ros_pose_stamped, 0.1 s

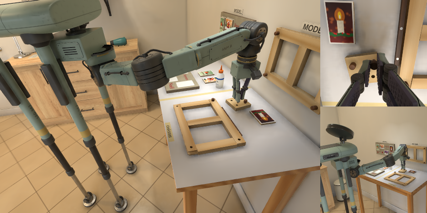R 809 -57 75, 0 0 -100, -97 -25 0, 11. Base. Camera 598 -685 478, -16 80 -58, 99 12 -10
pose: {position: {x: 0.8092, y: -0.0569, z: 0.0752}, orientation: {x: -0.791, y: 0.612, z: 0.000, w: 0.002}}
gripper: {position: 0.0108}
base: {forward: 0.0000, left: 0.0000, turn_left: 0.000}

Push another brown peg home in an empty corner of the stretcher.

pose: {position: {x: 0.8019, y: -0.0988, z: 0.0842}, orientation: {x: -0.790, y: 0.613, z: 0.001, w: 0.002}}
gripper: {position: 0.0004}
